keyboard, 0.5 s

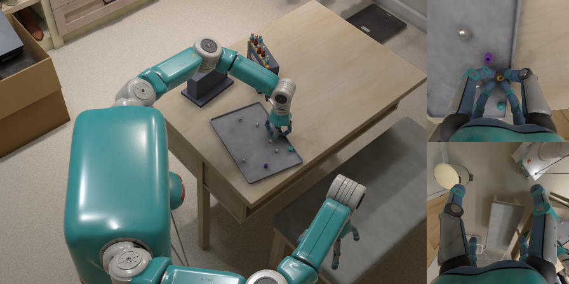R 303 1213 640, 0 100 0, -8 0 100, 126, tips 0 -73 123, 72 0 123, 0 72 123, -72 0 123. L 245 1494 1216, 0 100 -1, 32 1 95, 17, tips 0 16 122, 15 0 122, 0 -15 122, -15 0 122. Base. Camera 1514, 1 79 62, 100 -1 0

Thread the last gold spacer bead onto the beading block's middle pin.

L> a9 f1 s3 x5 thumb 0 -2 -1 index -4 0 -1 middle 0 2 -1 ring 4 0 -1
